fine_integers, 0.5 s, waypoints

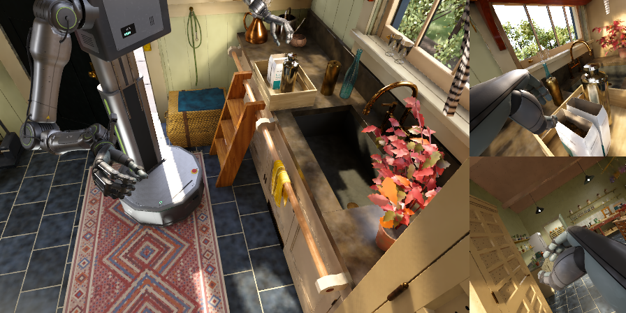R 660 -498 1190, 97 17 -17, 23 -87 44, 33, tips 18 31 148, 25 81 149, 5 82 149, -15 84 145, -33 86 130. L 433 738 1038, 48 -19 -86, -86 -26 -43, 36, tips 18 -29 148, 25 -83 149, 5 -83 149, -14 -84 145, -33 -86 130. Camera 1153 -748 1798, -39 56 -73, 81 58 1
65952,-49812,119007,21608,7135,18939,3267,1809,3099,14755,2481,8076,14879,463,8216,14889,-1476,8363,14473,-3278,8577,12981,43259,73835,103774,-22448,18047,-7661,3632,1775,-2879,14782,2459,-8302,14925,454,-8281,14937,-1440,-8360,14459,-3261,-8588,12973

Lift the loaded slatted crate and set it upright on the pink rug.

65966,-49820,118995,21604,7122,18953,3627,1801,2936,14812,2484,8298,14878,491,8334,14900,-1480,8355,14477,-3271,8559,12980,37567,76502,97574,-16975,21313,-3136,3686,1755,-2830,14789,2457,-8307,14929,457,-8301,14945,-1442,-8352,14463,-3261,-8602,12968
